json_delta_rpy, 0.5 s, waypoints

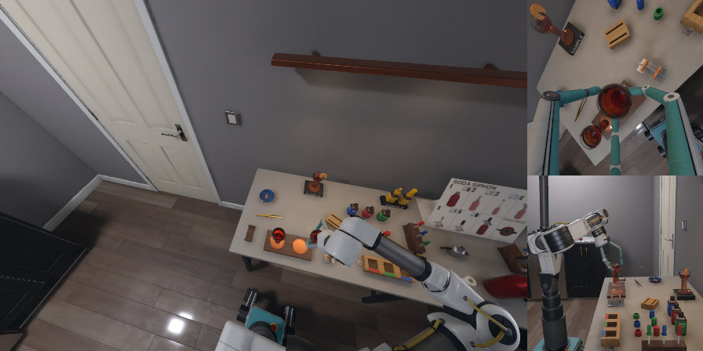R 467 -114 192, 42 10 -90, -88 -21 -43, 58, tips 0 -37 198, 29 17 199, -30 18 199. Base. Camera 130 17 980, 58 21 -78, 34 -94 -1

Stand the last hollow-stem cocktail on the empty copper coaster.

{"arm": {"position": {"x": -8.7, "y": 49.8, "z": -47.2}, "rotation": {"roll": 0.2, "pitch": -1.5, "yaw": 11.0}, "grip": 0.25, "thumb": {"thumb_x": 0.0, "thumb_y": 17.5, "thumb_z": -3.1}, "index": {"index_x": -23.0, "index_y": -14.3, "index_z": -7.0}, "middle": {"middle_x": 23.6, "middle_y": -13.4, "middle_z": -6.9}}}
